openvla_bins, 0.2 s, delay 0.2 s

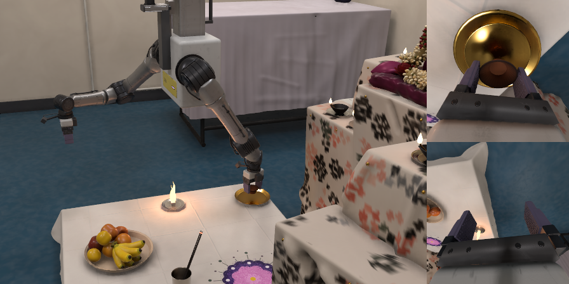R -699 -23 2278, -1 92 39, -36 -37 86, 94. L 197 232 2379, -2 92 40, 81 -22 54, 64. Base. Camera 1199, 1 -92 -39

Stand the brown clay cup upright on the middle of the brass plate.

128 128 128 128 128 128 255 128 128 128 128 128 128 148 128 128 128
